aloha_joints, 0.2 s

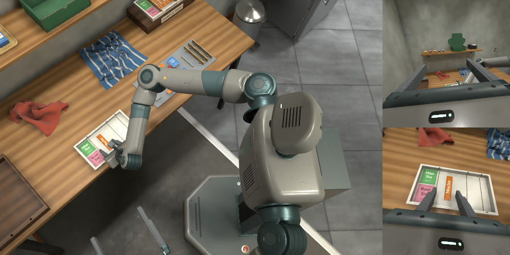R joints 68 25 -109 94 30 -93 -48, 663 -233 34, 49 -51 -71, -72 -69 -1, 61. L joints 37 48 4 134 -85 60 7, 526 198 589, 51 -86 -7, -85 -52 12, 128. Torso joints 879. Base. Camera 409 314 1496, -9 -40 -91, -100 4 8
[0.647, 0.840, 0.068, 2.330, -1.488, 1.052, 0.122, 1.00, 1.189, 0.428, -1.901, 1.633, 0.525, -1.622, -0.844, 0.48, 0.879, 0.000, 0.000, 0.000]

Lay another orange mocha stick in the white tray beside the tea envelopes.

[0.647, 0.840, 0.068, 2.332, -1.489, 1.052, 0.124, 1.00, 1.246, 0.498, -1.885, 1.762, 0.567, -1.681, -0.847, 0.48, 0.880, 0.000, 0.000, 0.000]
